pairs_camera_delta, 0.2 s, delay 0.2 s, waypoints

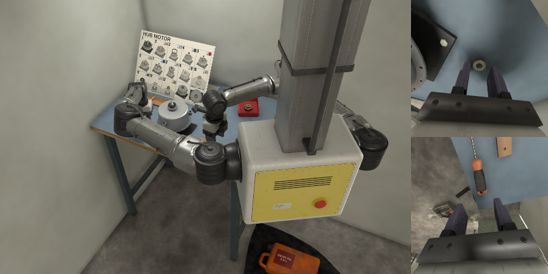R 38 3 1396, 4 72 70, 53 -61 59, 52. L -287 -79 1669, 4 72 69, -100 3 4, 34. Base. Camera 1922, -4 -72 -69

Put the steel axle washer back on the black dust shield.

R: position x=+0 y=+0 z=+0 rotation rx=-0.2 ry=+0.1 rz=-0.1 | L: position x=+1 y=+13 z=+12 rotation rx=+0.0 ry=-0.1 rz=+0.0 | base forward=+0 left=+0 turn_left=+0.0
